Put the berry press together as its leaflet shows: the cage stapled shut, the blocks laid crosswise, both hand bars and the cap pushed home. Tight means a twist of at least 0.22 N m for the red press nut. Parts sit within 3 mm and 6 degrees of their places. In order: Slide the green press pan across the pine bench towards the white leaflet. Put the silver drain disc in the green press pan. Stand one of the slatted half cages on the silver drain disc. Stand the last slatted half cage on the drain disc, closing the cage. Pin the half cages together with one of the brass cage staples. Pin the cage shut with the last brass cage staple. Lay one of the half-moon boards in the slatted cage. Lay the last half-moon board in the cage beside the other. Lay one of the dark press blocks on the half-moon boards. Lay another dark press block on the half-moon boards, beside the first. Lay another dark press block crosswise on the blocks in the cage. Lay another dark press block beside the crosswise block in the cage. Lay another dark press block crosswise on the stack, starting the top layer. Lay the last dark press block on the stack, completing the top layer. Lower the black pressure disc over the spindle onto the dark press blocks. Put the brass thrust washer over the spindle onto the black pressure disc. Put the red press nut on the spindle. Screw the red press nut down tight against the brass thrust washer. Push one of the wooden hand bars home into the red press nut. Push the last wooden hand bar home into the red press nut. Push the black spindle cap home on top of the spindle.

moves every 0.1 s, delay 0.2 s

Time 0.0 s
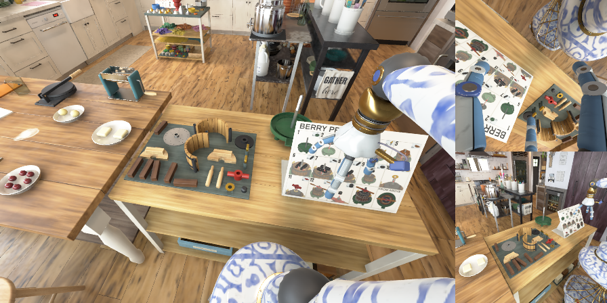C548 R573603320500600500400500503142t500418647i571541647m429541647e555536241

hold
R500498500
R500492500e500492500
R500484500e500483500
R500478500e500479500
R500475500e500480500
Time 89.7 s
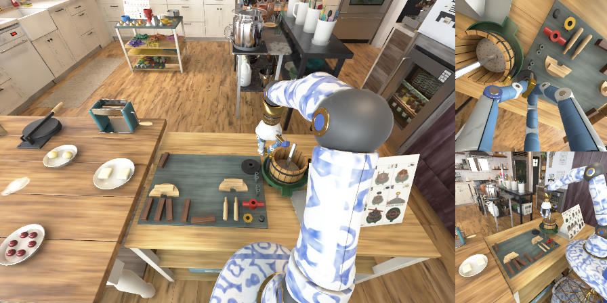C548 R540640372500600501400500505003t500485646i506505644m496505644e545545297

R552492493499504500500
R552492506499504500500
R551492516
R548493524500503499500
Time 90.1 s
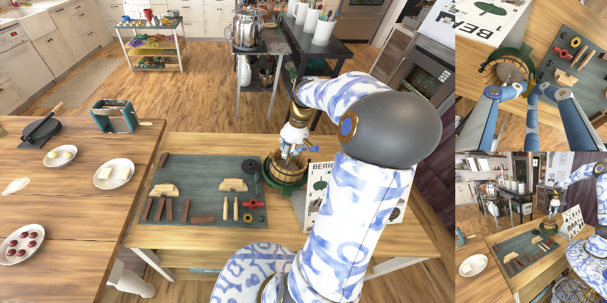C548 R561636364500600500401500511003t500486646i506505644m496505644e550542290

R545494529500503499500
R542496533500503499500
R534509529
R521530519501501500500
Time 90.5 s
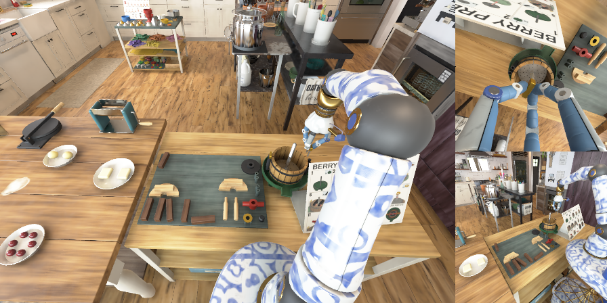C548 R582632373500600499401501515003t500486646i506505644m496505644e559549299

R510539510
R503536504501501499500
R500527500
R499518499
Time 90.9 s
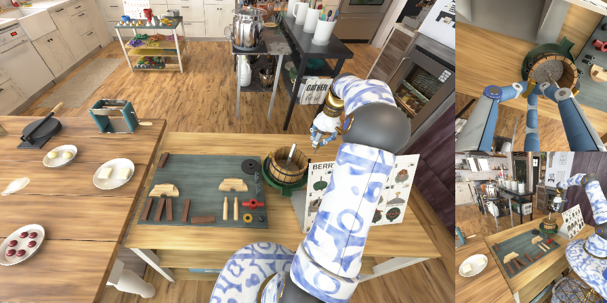C548 R593642382500600499402500517003t500486646i506505644m496505644e566559309

R500511500
R500506500
R500503500
hold
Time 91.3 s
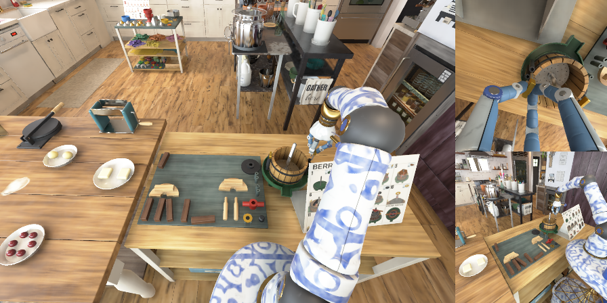C548 R593652382501600499402501518003t500486646i506505644m496505644e567561311

hold
hold
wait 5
R500504499
R500507498
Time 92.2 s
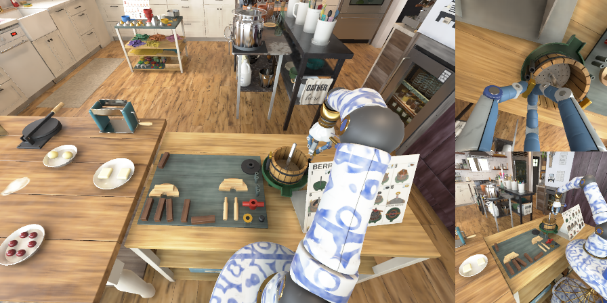C548 R593652383501600499402501518003t500486646i506505644m496505644e567561311

R500507499
R500505499
R500504500
R500505500
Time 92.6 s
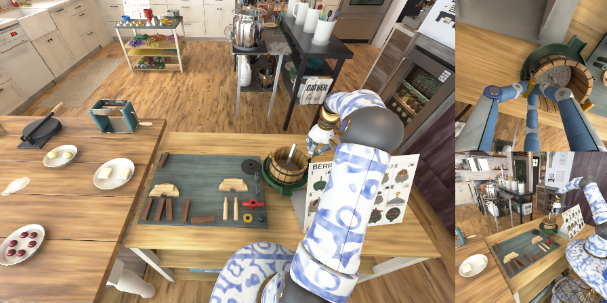C548 R593655382501600499402501518003t500486646i506505644m496505644e567562312

R500506500
R500505499
hold
R500500500
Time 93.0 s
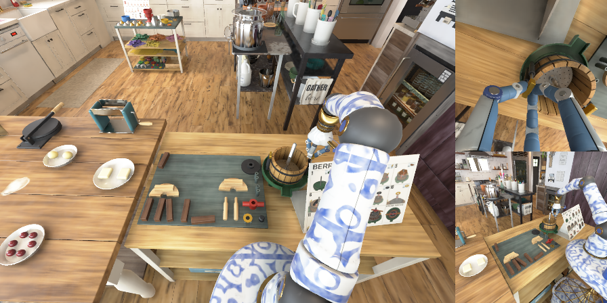C548 R593658382501600499402501518003t500486646i506505644m496505644e567563312

hold
hold
R500508500
R500517500
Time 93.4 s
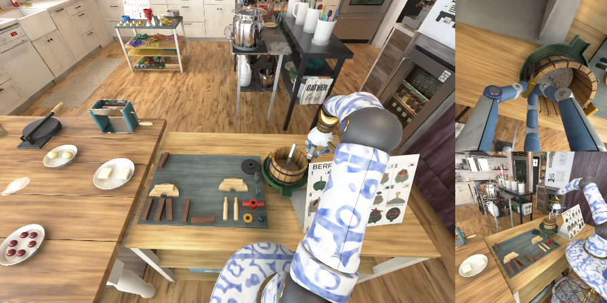C548 R593658382501600499402501518003t500486646i506505644m496505644e567563312

R500518500
R500514500
R499507499
hold
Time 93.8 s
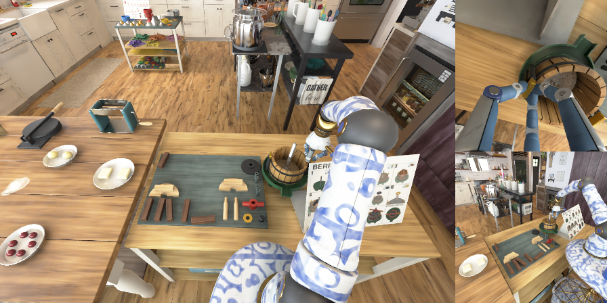C548 R593664382501600499402501518003t500485646i506505644m496505644e568565314

R500502500
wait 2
Rt500515492i484490488m516489488
Rt500500499i499500500m501500500
Rt500499500i501500500m499500500
Rt500499500i501501500m499501500
Rt500499500i501500499m499500499
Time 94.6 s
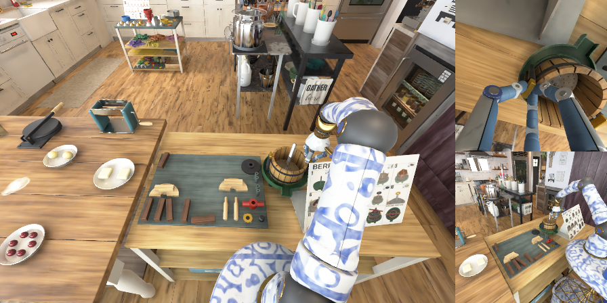C548 R593665382501600500402501518005t500484646i506506644m495506644e568565314

Rt500498500i502501500m498501500
Rt500491500i510505501m489505501
Rt500484500i516508502m483508502
Rt500482500i524512502m475511502
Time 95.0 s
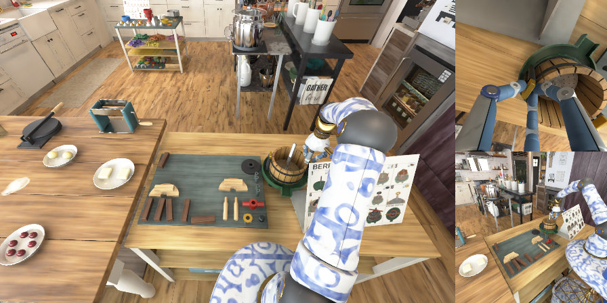C548 R593666382501600499402501518010t500482646i508507644m493507644e568566314

Rt500483500i528514501m471514501
Rt500484500i531516499m468516499
Rt500483501i532517497m468517497
Rt500483500i531517495m470517495
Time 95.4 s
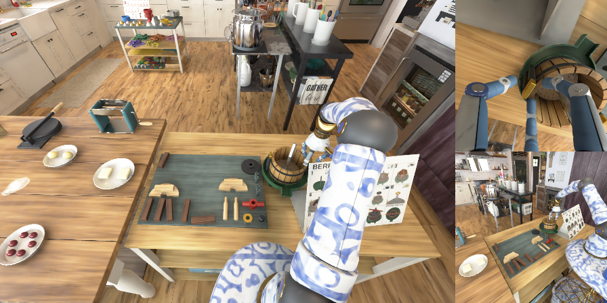C548 R593665382501600499402501518054t500462646i529517645m471517646e568566314

Rt500482500i527516494m473515494
Rt500489500i507504501m495504501
Rt500495500i492496504m508496504
Ri487493505m513493505
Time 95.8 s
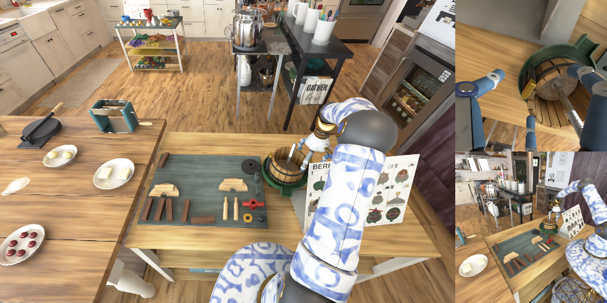C548 R593666382501600499402501518125t500440647i566537642m434537642e568566314

Ri490495503m509495503
Ri493497502m506497502
Ri494497502m506497502
Ri494497501
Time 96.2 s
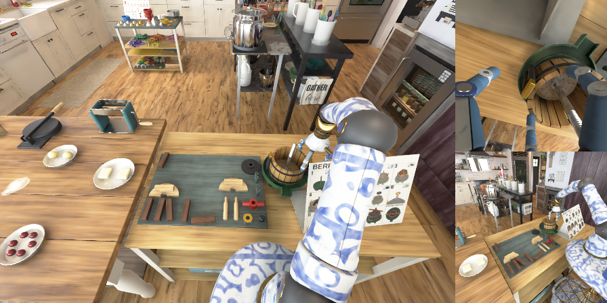C548 R593665382501600499402501518119t500435647i560534645m440534646e568566314

R500501500m505497501
R500498500i495497501m505498501
R500493500i496498501
R500479500i500500501m501500500
R500462500i502501500m498501500
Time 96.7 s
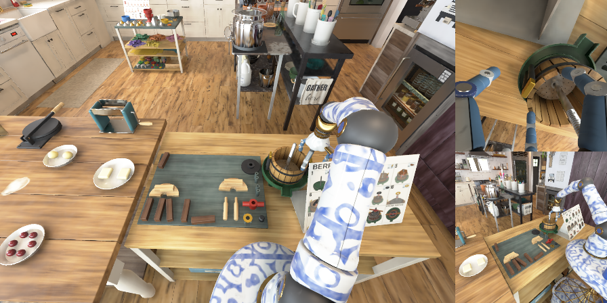C548 R593665382501600499402501518111t500435647i554531647m445532647e568565314

R500449500m498501499
R500441500i502501499
R491447499499495501500
R473461498498487501500m499500500
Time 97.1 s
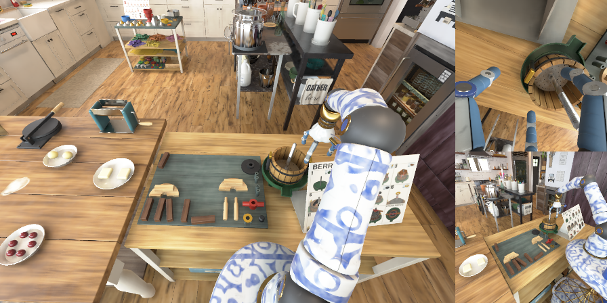C548 R593650382501600500402501518111t500435647i554531647m445532647e566560310

R456481498498481501500
R445500498498476501500
R440510497498473501500
R439513497498473501500
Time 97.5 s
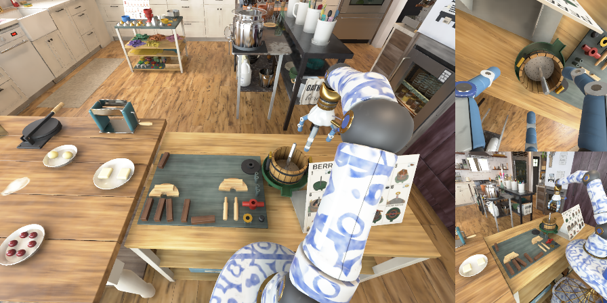C548 R582633381500600498400500501113t500435647i556532647m444532647e561554305

R439513496498473501500
R439513496497473502500
R439513497498473502500
R439513497498473503500
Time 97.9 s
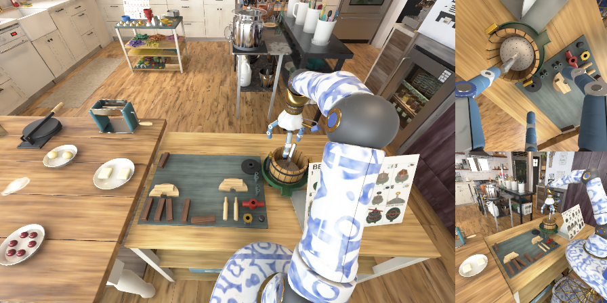C548 R555638380501600496408499460113t500435647i556532647m444532647e553552305

R439513496498473503500e480507510
R440513497498474503500
R439513497498474503500
R440512497499473503500
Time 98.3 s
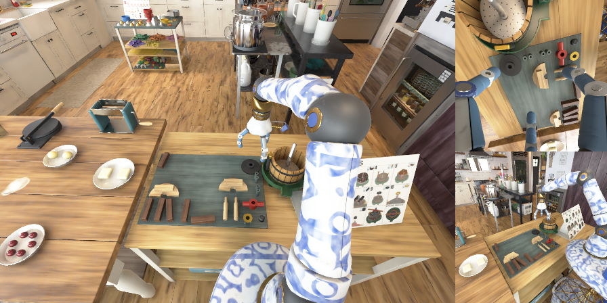C548 R528644379500600492433494426113t500435647i556532647m444532647e545554309

R439513497499473503500
R439513497499473504500
R448522497499477504500
R462536498499484503500
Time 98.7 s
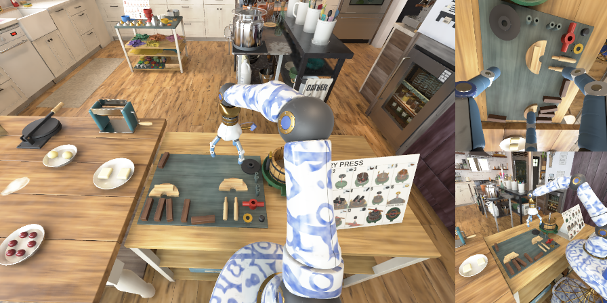C548 R501649378500599489468490406113t500435647i556532647m444532647e536560316

R477543499500490502500
R491540499
R500530499
R502520500
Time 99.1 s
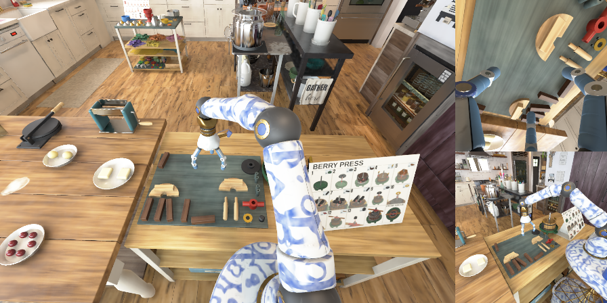C548 R483664376500599487496487401113t500435647i556532647m444532647e528571323

R502513500
R501507500500500500500
R501503500
hold
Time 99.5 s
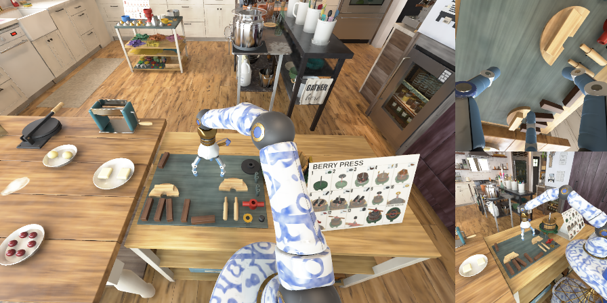C548 R483674376499599488496488401113t500435647i556532647m444532647e527575326

hold
hold
B500497500
B500486500
B500471500
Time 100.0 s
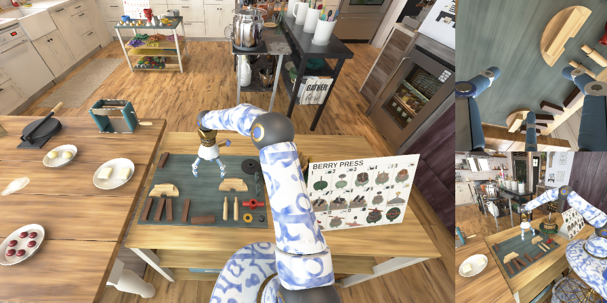C548 R483675376499599487496487401113t500435647i556532647m444532647e527576326

B500460500
B500456501
B501458501
B501465500
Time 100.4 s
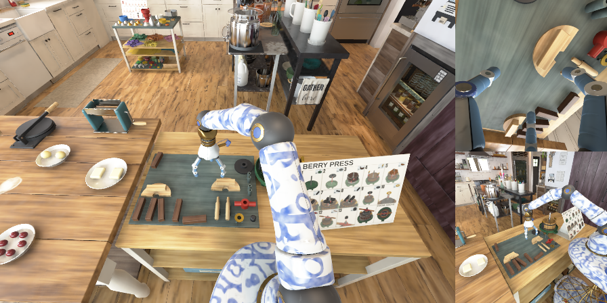C548 R483675376499599487496487401113t500435647i556532647m444532647e527576326

B500476500
hold
hold
hold
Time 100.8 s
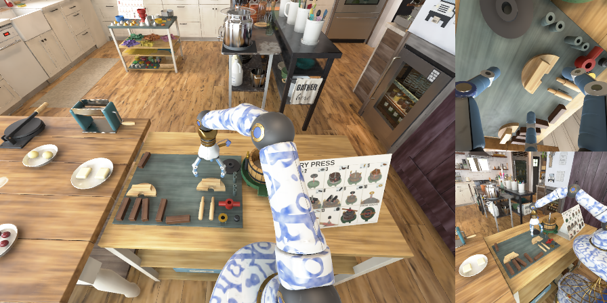C548 R483675376499599487496487401113t500435647i556532647m444532647e526576326

hold
hold
hold
hold
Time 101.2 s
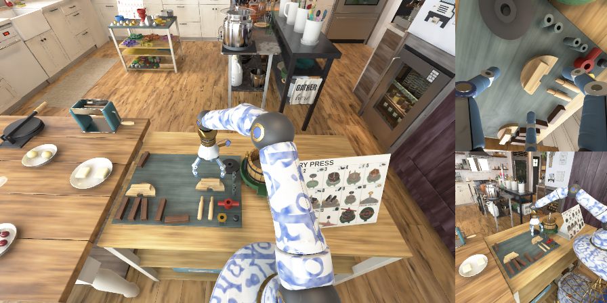C548 R483675376499599487496487401113t500435647i556532647m444532647e527576326

hold
R500507500
R499516500
R498526500501500500500
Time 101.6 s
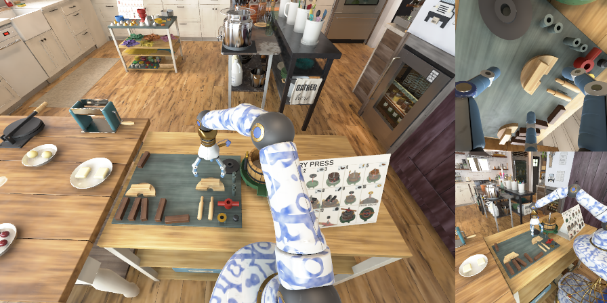C548 R483675376499599487496487401113t500435647i556532647m444532647e527576326

R498532500
R499528499501500499500
R500519500
R500510500
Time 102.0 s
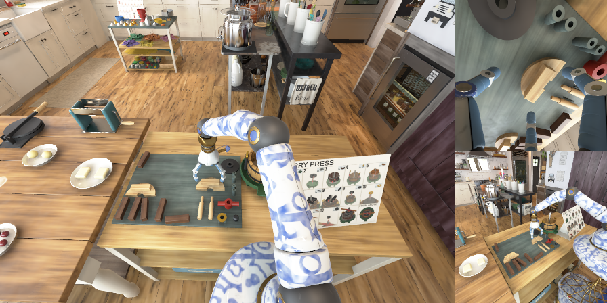C548 R483685376500599488496488401113t500435647i556532647m444532647e525581329

hold
hold
hold
hold
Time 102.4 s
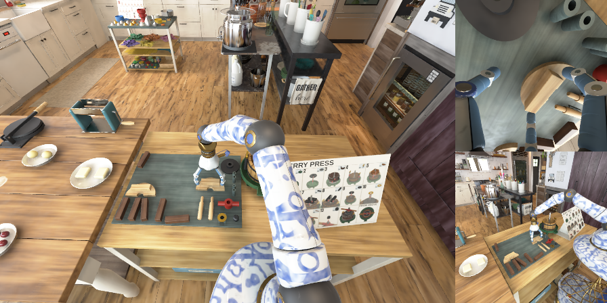C548 R483691376500599488496488401113t500435647i556532647m444532647e524584330

Ri491495500m509495500
Ri490494500m511494500
hold
Ri492495500m506497500
Ri488495500m508496500
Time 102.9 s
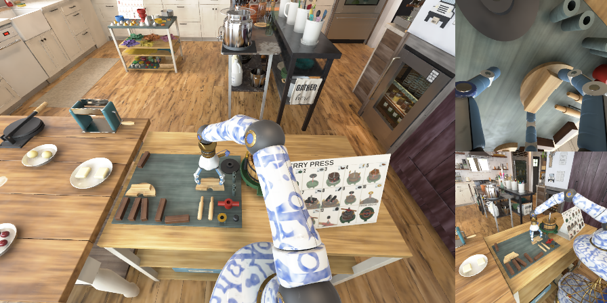C548 R483691376500599489496489401103t500435647i550528646m451528647e524584330

Ri485494499m512496499
Ri482495499m515495499
Ri481497499m519496499
Ri479499498m522497498
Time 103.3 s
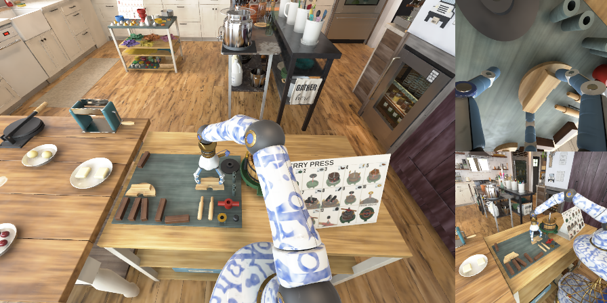C548 R483691376500599489496489401100t500435647i548525646m451526646e524584330

Ri478500498m524499498
hold
hold
R500491500
R500480500
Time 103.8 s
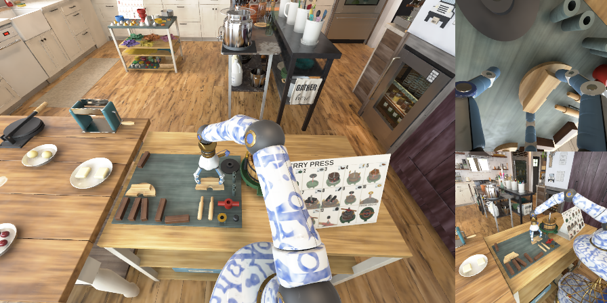C548 R483691376500599489496489401100t500435647i547526647m451527646e524584330

R501467499
R500456499
R500450500
R501448500
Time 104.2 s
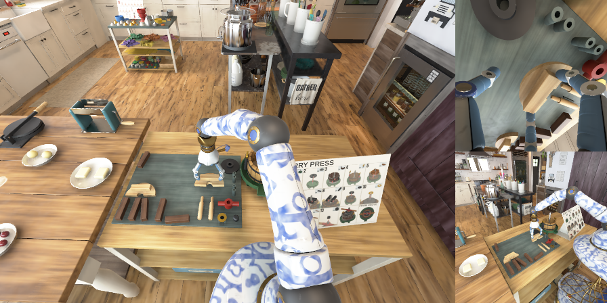C548 R483680376500599489496489401100t500435647i547526647m451527646e525579328

R504449501
R511452504499501500500
R525462509499502500500
R539473513500502500500
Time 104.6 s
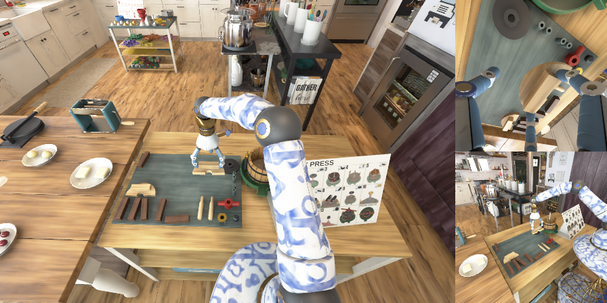C548 R484657377500599489496489401100t500435647i547526647m451527646e528569322

R545479515500502500500
R546479516499503500500
R545479517499503500500
R546479516500502500500
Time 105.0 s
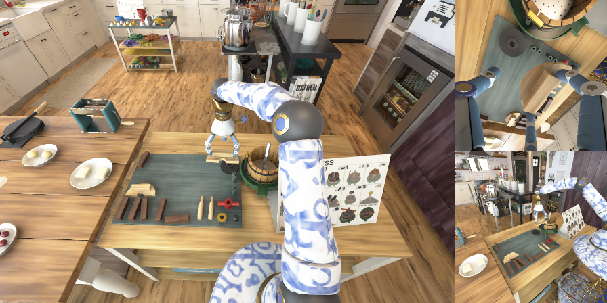C548 R501645383499599489492489401100t500435647i547526647m451527646e536564319

R546479515500502499500
R545479515500503499500
R545480516500503500500
R546480516500503500500
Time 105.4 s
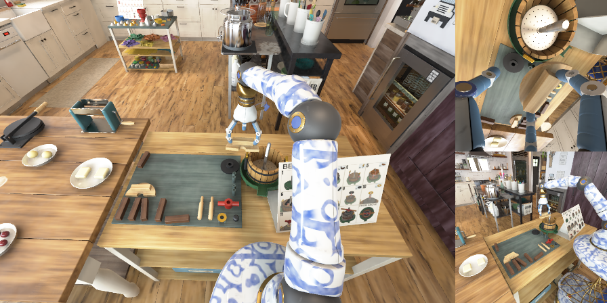C548 R521636389499599489488489401100t500435647i547526647m451527646e544564319

R546480516500503499500
R543484515500503499500
R530508510
R517533506
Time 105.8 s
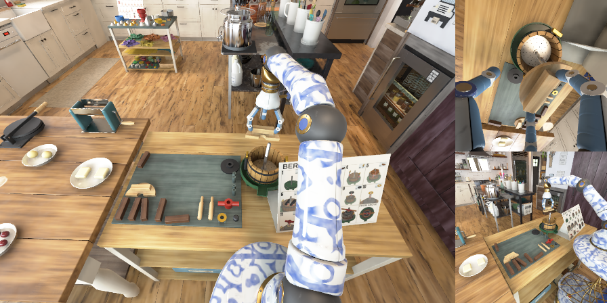C548 R541627396498599489484489402100t500435647i547526647m451527646e550568322

R507547503
R502549501
R500541500
R500531500
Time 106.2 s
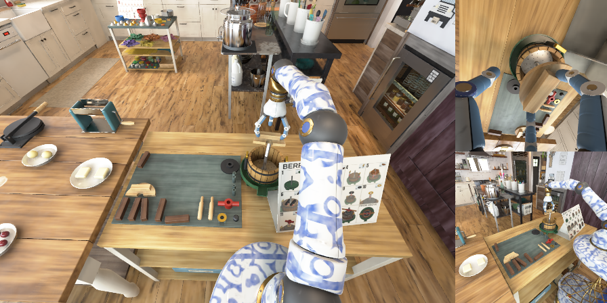C548 R548642399498599488483488402100t500435647i547526647m451527646e554574325

R500521500
R499513499
R499507500
R500503500
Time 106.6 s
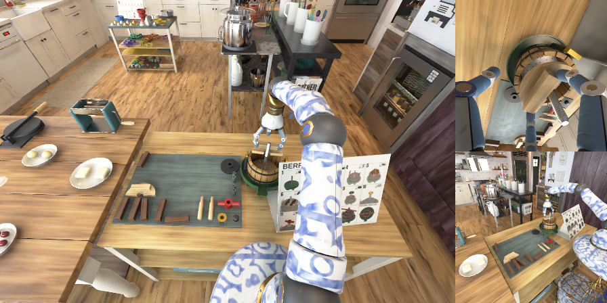C548 R548655399499599489483489402100t500435647i547526647m451527646e556577326

R500501500
hold
hold
hold
hold
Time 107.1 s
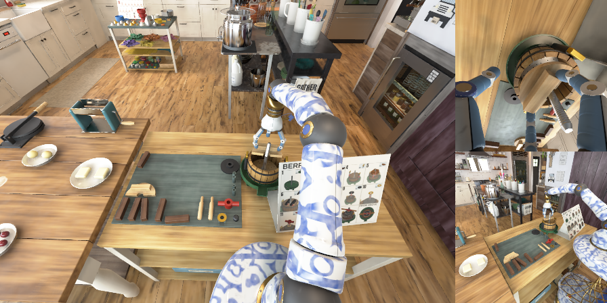C548 R548656399499599489483489402100t500435647i547526647m451527646e556577326

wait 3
R500508498501501500500
R500517497502501500500
R500522497
R500524499502500500500
R501523501503500500500
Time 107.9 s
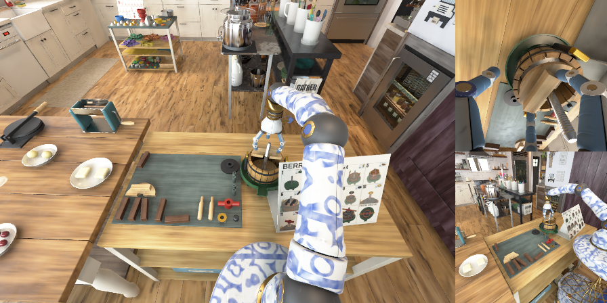C548 R548660398499600490482490402100t500435647i547526647m451527646e557577326

R501521501503500499500
R501518500502500499500
R500514500502500500500
R500509500
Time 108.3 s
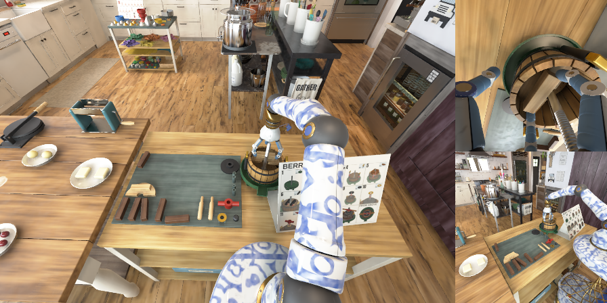C548 R548671398499600494482494402100t500435647i547526647m451527646e557579327

R500505500
R500503500
hold
hold
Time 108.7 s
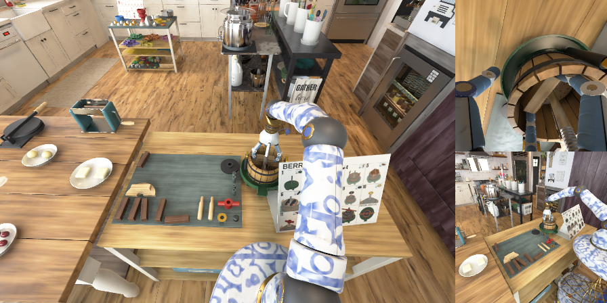C548 R548675399499600495482495402100t500435647i547526647m451527646e558580328

hold
R500503500501500499500
R500506500502500499500
R500507500
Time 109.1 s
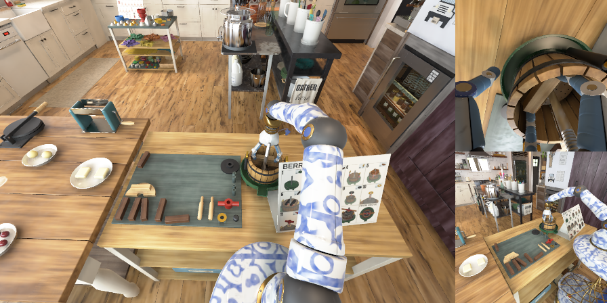C548 R548676399499600495482495402100t500435647i547526647m451527646e558581328

R500507500
R500508500
R500507499
hold
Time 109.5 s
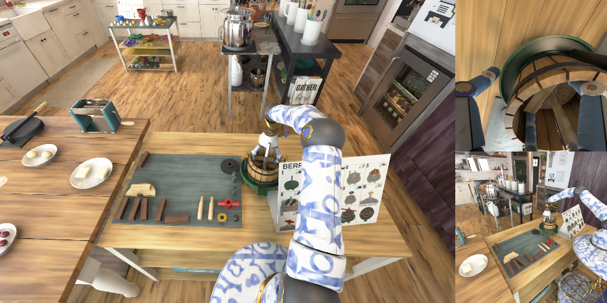C548 R548679399500600496482496402100t500435647i547526647m451527646e558582328

R500501500i496500499m506498500
Ri495500499m509497500
Ri492499499m512496500
Ri488498499m515495499
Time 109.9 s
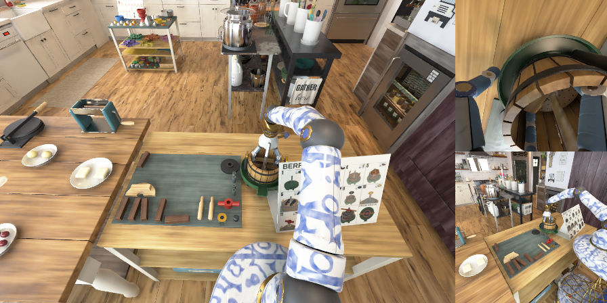C548 R548681399500600496482496402101t500435647i549527647m451527647e558583329

Ri490501500m512497500
Ri491502500m510498500
Ri492504500m508500500
Ri493503500m506501500
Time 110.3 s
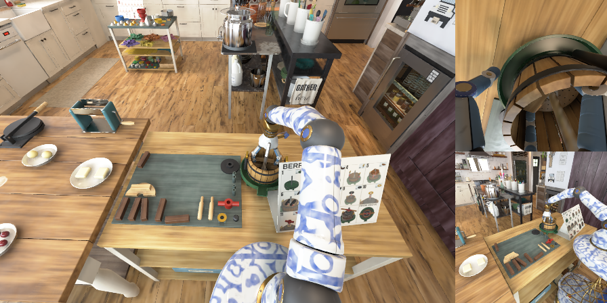C548 R548681399500600496482496402101t500435647i549528646m452526647e558583329

Ri494501500m505503500
Ri494498501m504504500
hold
hold
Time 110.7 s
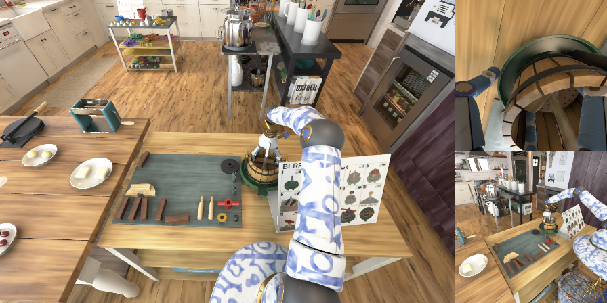C548 R548681399500600496482496402104t500435647i549532646m451528647e558583329

hold
hold
R499499498498500501500
R498499496495500501500
